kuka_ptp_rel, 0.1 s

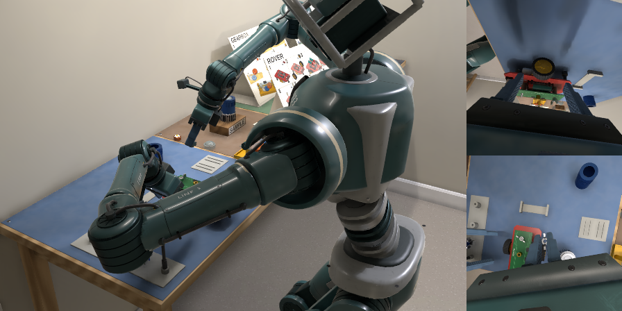R joints 114 25 -113 113 -98 60 69, 464 -35 169, 39 15 -91, 37 -93 1, 11. L joints 67 58 -77 116 -85 61 138, 404 129 89, 2 -55 -83, 100 -3 5, 80. Torso joints 366. Base. Camera -257 911 745, 47 -75 -47, -85 -52 0

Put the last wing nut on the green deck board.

R: PTP_REL {A1 0.03, A2 -2.01, A3 0.92, A4 3.03, A5 -1.53, A6 0.56, A7 3.32}
R: GRIP(0.0)
L: PTP_REL {A1 0.01, A2 0.01, A3 0.00, A4 0.06, A5 -0.04, A6 0.00, A7 0.06}
